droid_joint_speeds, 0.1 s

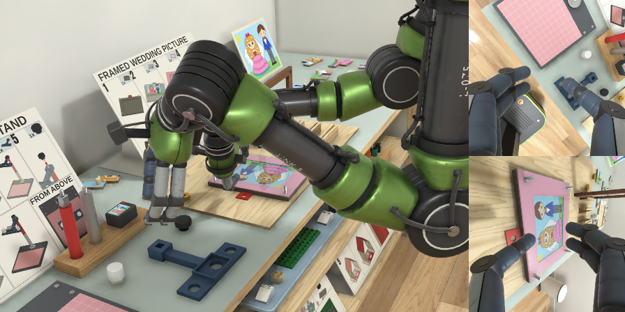R joints -29 23 66 -13 -89 108, 580 -90 84, 21 -77 -61, 8 -61 79, 38, tips 0 -23 145, 12 32 146, -12 32 147. L joints 34 -5 137 43 -95 118, 442 361 271, 32 12 -94, 73 -66 17, 42, tips 0 30 146, 12 -29 147, -12 -29 147. Torso joints 626. Base. Camera -46 907 684, 48 -76 -44, -86 -50 -8

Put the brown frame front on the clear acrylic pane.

[0.51, -0.25, 0.81, 0.22, 0.24, 0.43, 0.70, 0.000, 0.000, 0.000, 0.000, 0.000, 0.000, 0.000, 0.000, 0.000, 0.00, 0.00, 0.00, 0.00, 0.00, 0.00, 0.66, 0.000, 0.000, 0.000, 0.000, 0.000, 0.000, 0.000, 0.000, 0.000, 0.000, 0.000, 0.000, 0.00]
